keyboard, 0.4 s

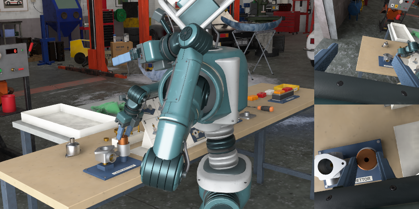R -152 535 1649, -32 89 32, 67 -3 75, 39. L -64 147 1090, -72 29 63, 67 6 74, 110. Base. Camera 659, -1 24 97, 100 2 0

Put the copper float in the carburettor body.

R> f17 x1
